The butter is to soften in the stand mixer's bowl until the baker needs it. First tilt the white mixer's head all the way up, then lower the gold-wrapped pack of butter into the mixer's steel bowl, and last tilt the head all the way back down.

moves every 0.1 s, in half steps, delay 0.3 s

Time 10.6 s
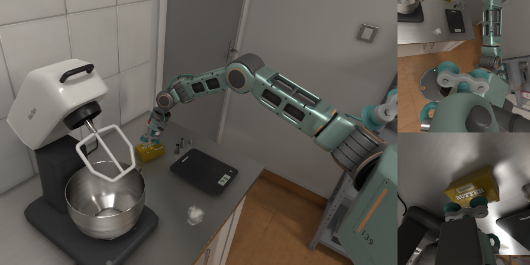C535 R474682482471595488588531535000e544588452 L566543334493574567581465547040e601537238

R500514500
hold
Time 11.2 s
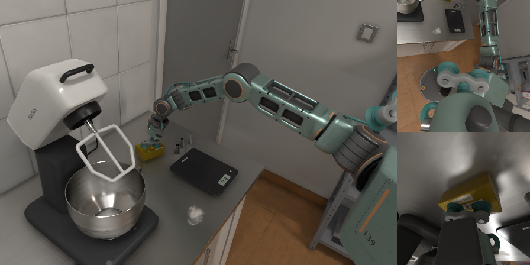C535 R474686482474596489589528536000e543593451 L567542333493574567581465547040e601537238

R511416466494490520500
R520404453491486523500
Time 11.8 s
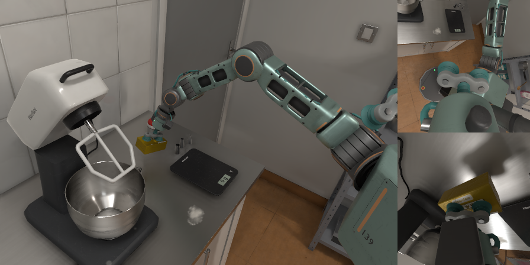C535 R478667472460589481579545542000e550570450 L567542334493574567581465547040e601537238

R523428431490484525500
R525428428492486526500
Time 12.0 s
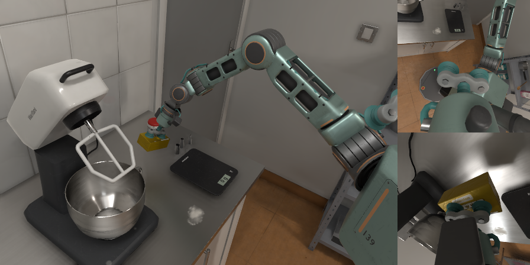C535 R481659465453585476572553544000e555562449 L567542334493574567581465547040e601537238

R527428426494486527500
R525430425494486527500
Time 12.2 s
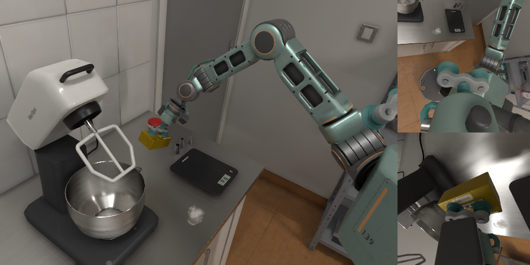C535 R484651458448580470565560547000e559555448 L567543334493574567581465547040e601537238

R522434425494486527500
R522438425494488527500e538464487
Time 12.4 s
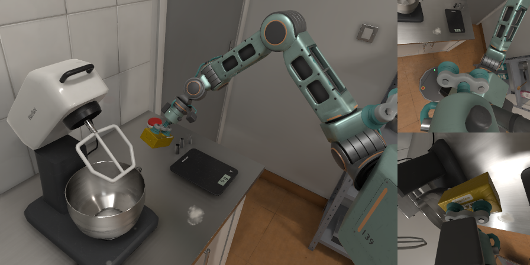C535 R487643449442574466556567548000e564548446 L567542334493574567581465547040e601537238

R519440423494488527500e530468484
R512444419494488527500e507474466
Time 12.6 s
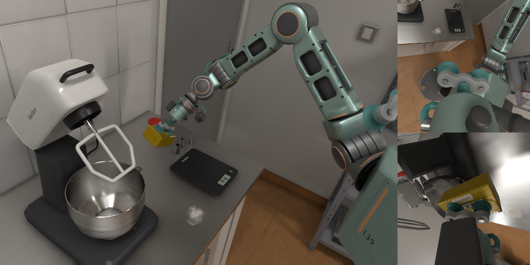C535 R489636441437567462547573550000e569543445 L567542334493574567581465547040e601537238

R505458436494490523500e491482460
R502482470
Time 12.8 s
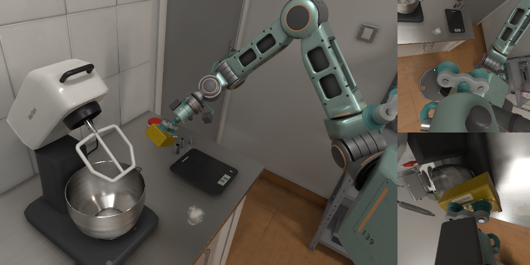C535 R492630433432560458538578550000e573539442 L567542334493574567581465547040e601537238

hold
R499500502
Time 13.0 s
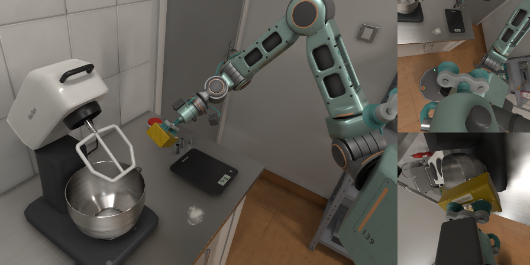C535 R493625425429554455530581550000e572536436 L567542334493574567581465547040e601537238

R501500503498500503500
hold
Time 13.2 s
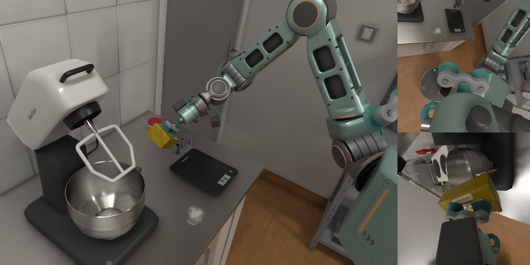C535 R492624424429553454529582550000e572536436 L567542333493574567581465547040e601537238

R501498498498500503500
R499498497
